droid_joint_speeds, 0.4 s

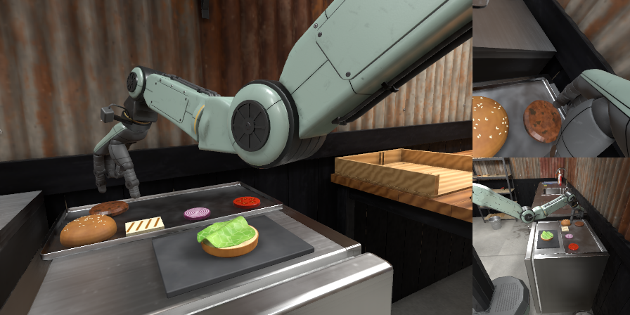R joints -14 47 63 10 -75 -15, 815 232 75, -1 0 -100, 87 49 -1, 71, tips 19 -5 149, 20 118 150, 8 52 89, -14 49 80. Torso joints 607. Camera 140 284 240, 86 -49 -16, -50 -86 -4

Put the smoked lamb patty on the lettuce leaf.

[-0.04, 0.40, -0.79, -0.02, 0.38, -0.01, 0.38, 0.000, 0.000, 0.000, 0.000, 0.000, 0.000, 0.000, 0.000, 0.000, 0.000, 0.000, 0.000, 0.000]
